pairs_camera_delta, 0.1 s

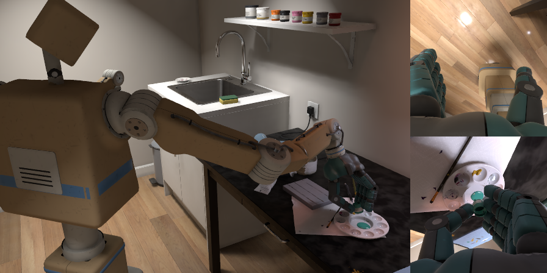R 504 225 1248, 39 92 7, 92 -38 -4, 17, tips 0 -22 179, 43 21 183, 14 21 183, -14 21 183, -43 21 183. L -398 -16 1764, 5 93 37, 94 8 -32, 156, tips 0 97 180, 43 -93 183, 14 -93 183, -14 -93 183, -43 -93 183. Camera 1525, -5 -93 -37

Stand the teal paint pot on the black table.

R: position x=-28 y=-12 z=+30 rotation rx=+1.1 ry=-2.8 rz=+1.3 grip=-15 thumb thumb_x=+0 thumb_y=+9 thumb_z=-3 index index_x=+0 index_y=-3 index_z=-1 middle middle_x=+0 middle_y=-3 middle_z=-1 ring ring_x=+0 ring_y=-3 ring_z=-1 little little_x=+0 little_y=-3 little_z=-1 | L: position x=+0 y=+0 z=+0 rotation rx=+0.0 ry=+0.0 rz=-0.1
